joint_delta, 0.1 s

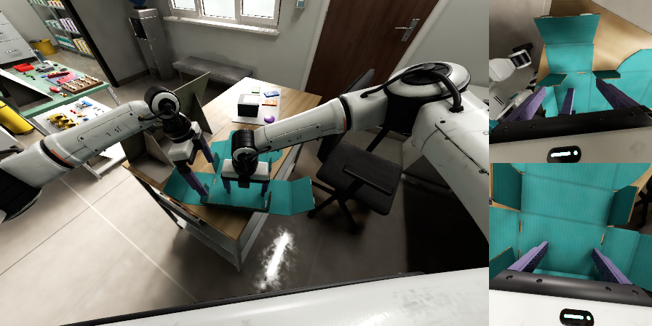R joints 93 15 -117 97 -98 65 -83, 447 -50 816, 13 -3 -99, -23 -97 0, 112. L joints 72 28 -73 88 -96 89 -41, 479 76 893, -7 -21 -98, 99 -15 -3, 128. Torso joints 367. Base. Head -7 50. Camera 142 -9 1333, 64 -8 -76, -12 -99 0

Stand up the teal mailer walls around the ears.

R484499489493488484490501 L507466491435483485438499 T498 B500500500
